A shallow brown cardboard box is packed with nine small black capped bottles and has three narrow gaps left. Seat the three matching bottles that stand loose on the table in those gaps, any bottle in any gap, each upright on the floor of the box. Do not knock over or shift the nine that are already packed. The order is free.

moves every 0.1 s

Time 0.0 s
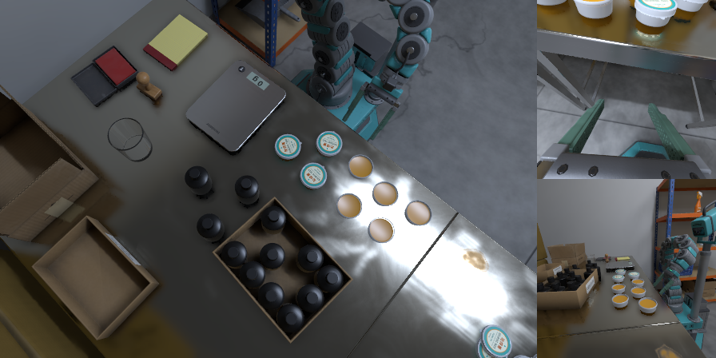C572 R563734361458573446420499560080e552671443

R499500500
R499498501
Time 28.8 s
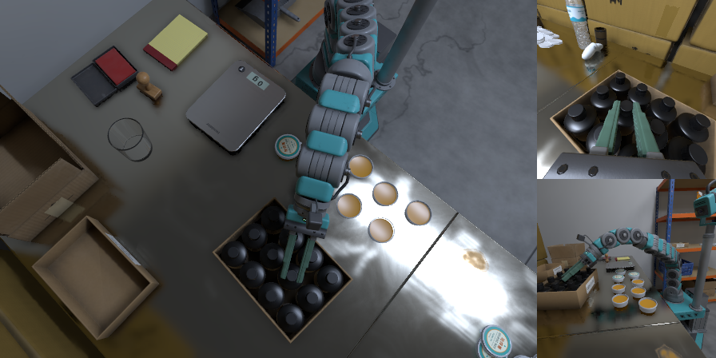C572 R512693259479554419403500525022e547669372

hold
R500500502
hold
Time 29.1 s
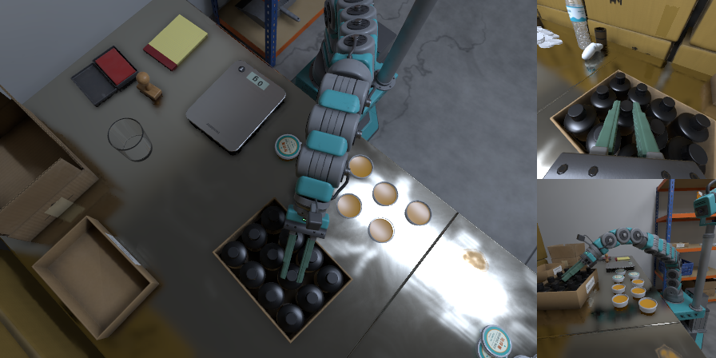C572 R512693259479554419403500525022e547669372

hold
hold
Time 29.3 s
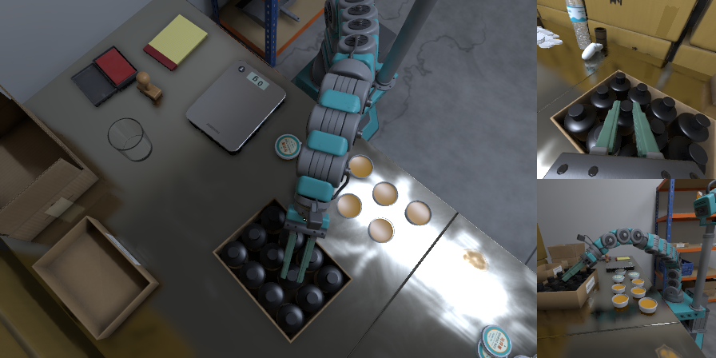C572 R512693259479554419403500525022e548669372

R499500502500500500512
hold
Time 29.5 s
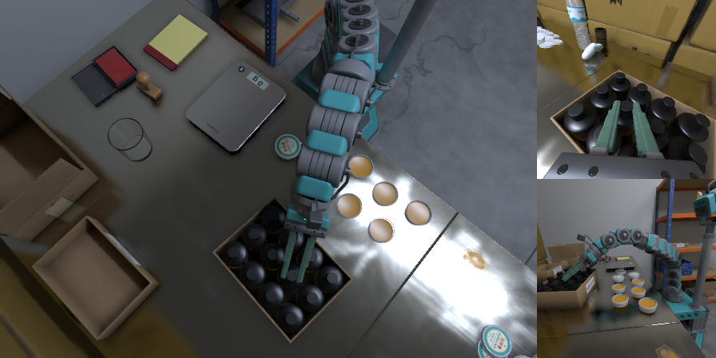C572 R512693259479554419403500525022e548669372

hold
hold
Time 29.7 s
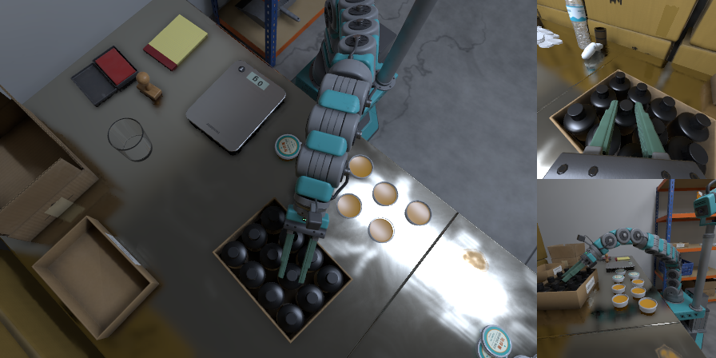C572 R512694259479554419403500525030e548669372

hold
hold
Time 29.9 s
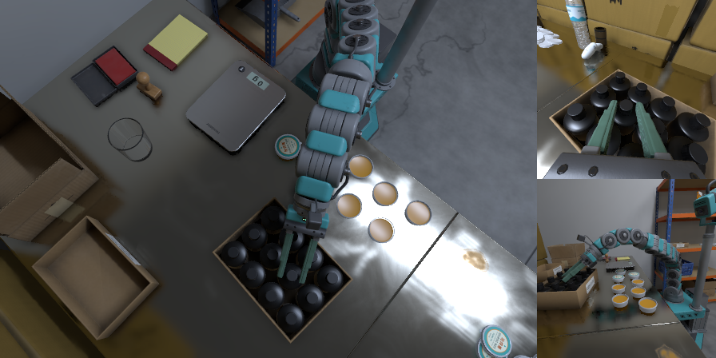C572 R512694259479554419403500525034e548669372

R500494501
R501487501
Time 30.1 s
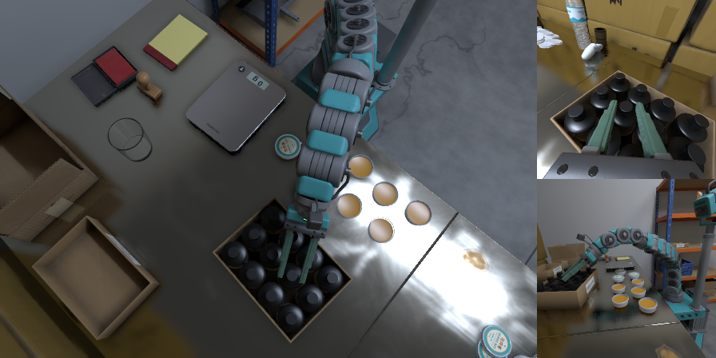C572 R512692259478554419403499525034e547669372

R501476503500500499500
R503465507
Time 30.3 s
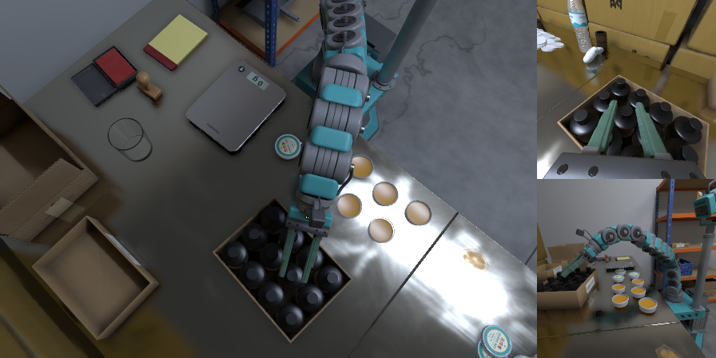C572 R512686259479555419403500525034e542667373

R501464513499500500540
R504476517500500500540
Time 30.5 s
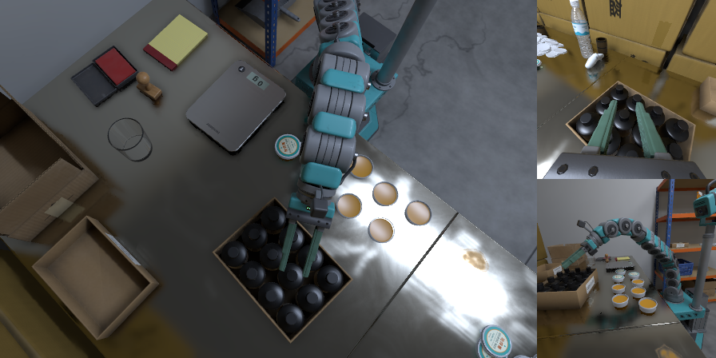C572 R512679262478554419403500525034e539663375

R506484520501500500540e526485511
R505486521500500500540e533486510
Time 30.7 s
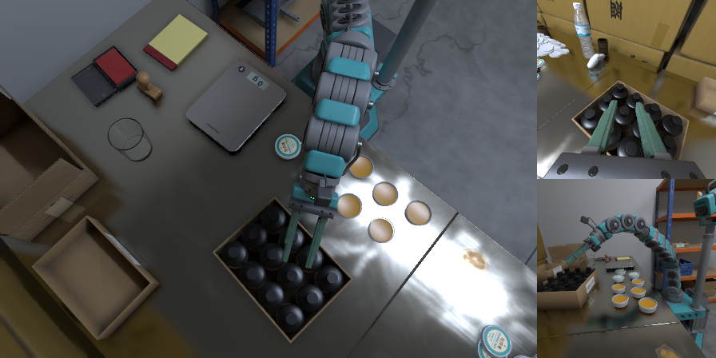C572 R514676266479555419403500525038e544660377

R507484526500500500540e533488513
R508481533500500500537e536486517
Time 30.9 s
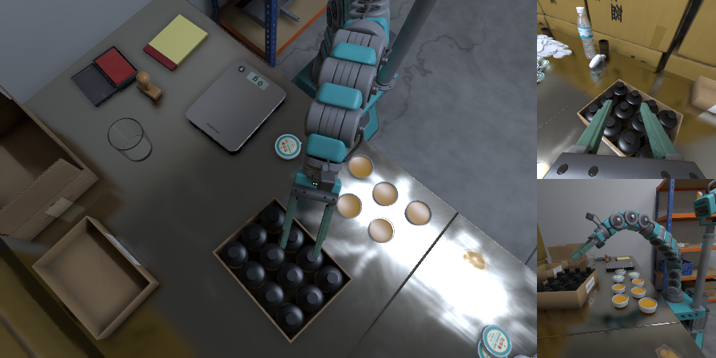C572 R515673272479554419403500525056e551657380

R509484531e531488517
R507489523
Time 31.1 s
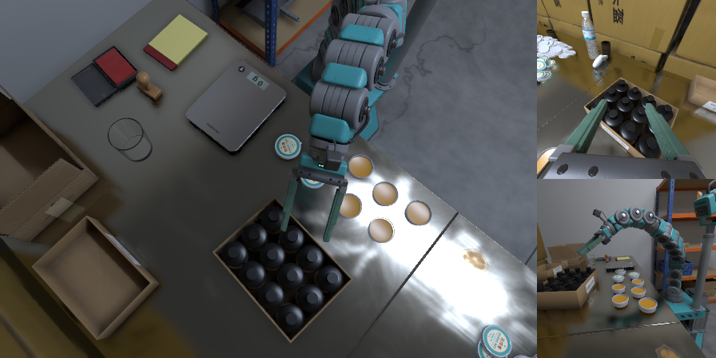C572 R517670277479554418403500525069e559654384

R503493514
R501497506
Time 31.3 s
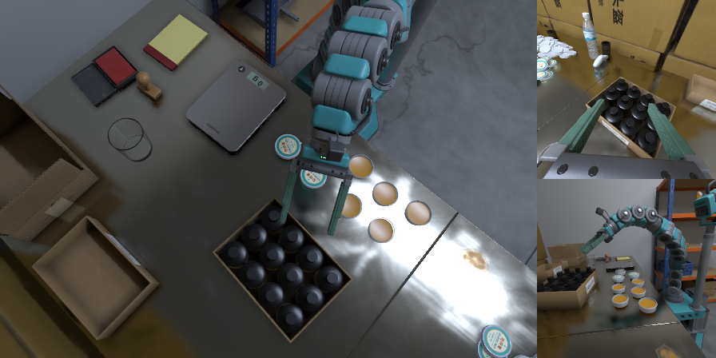C572 R518668280479554419403500525079e561653386

hold
hold
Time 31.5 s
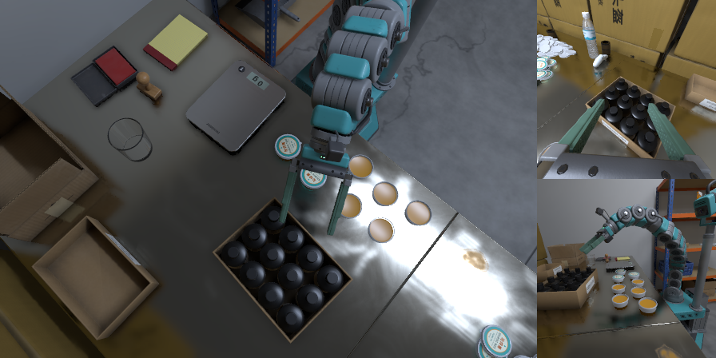C572 R517668281479554419403500525079e561653386

hold
hold
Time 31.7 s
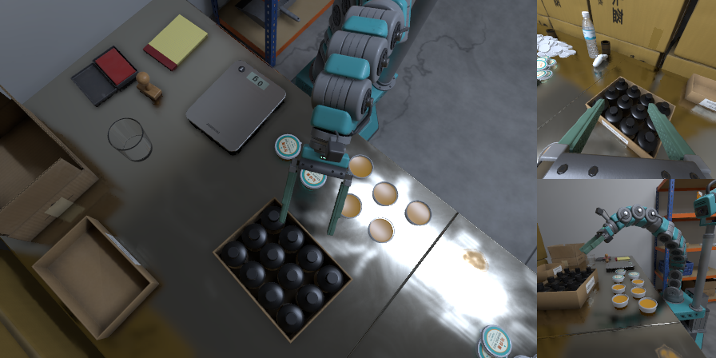C572 R517669280479555419403500525079e561653386

hold
hold
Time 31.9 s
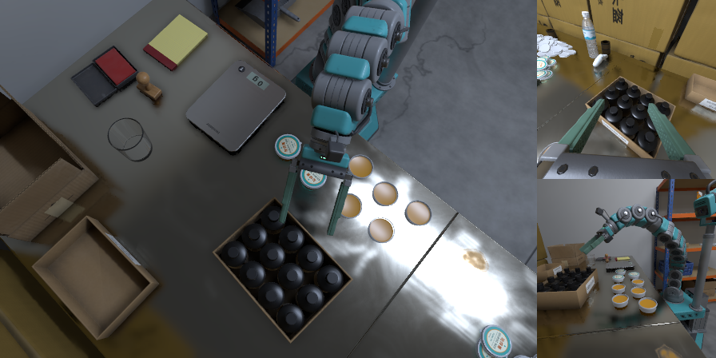C572 R518669280479555419403500525079e561653386

hold
hold
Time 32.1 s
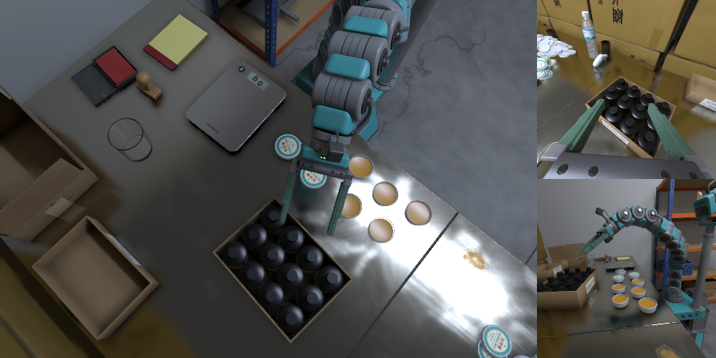C572 R518669280479555419403500525079e561653386

done
